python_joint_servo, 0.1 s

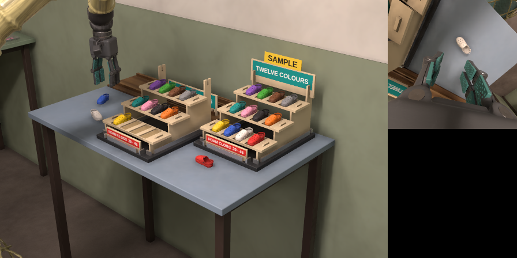R joints 131 20 42 114 -60 -52 -138, 648 -40 134, 0 -1 -100, -41 91 -1, 50. Torso joints 615. Base. Camera -282 -1617 793, 58 69 -43, 76 -65 -2
arm.servo_j([2.287, 0.356, 0.739, 1.990, -1.047, -0.912, -2.406])
arm.gripper.move(0.050)
torso.move(0.615)
base.move(0.000, 0.000, 0.000)

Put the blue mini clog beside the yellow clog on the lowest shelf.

arm.servo_j([2.225, 0.271, 0.775, 1.912, -1.044, -0.898, -2.434])
